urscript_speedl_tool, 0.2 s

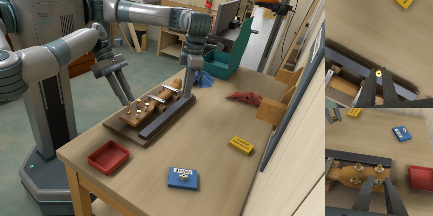R -82 459 711, 52 79 -33, -54 0 -84, 26. L 136 430 751, 0 100 0, 9 0 -100, 13. Base. Camera 581, 6 56 83, 99 -10 0

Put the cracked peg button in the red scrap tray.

speedl(in_tool([0.000, 0.000, 0.000, 0.00, 0.00, 0.00]), a=5) # right
rq_move(255) # right
speedl(in_tool([0.000, 0.000, 0.000, 0.00, 0.00, 0.00]), a=5) # left
rq_move(255) # left
set_base([0.000, 0.000, 0.00])
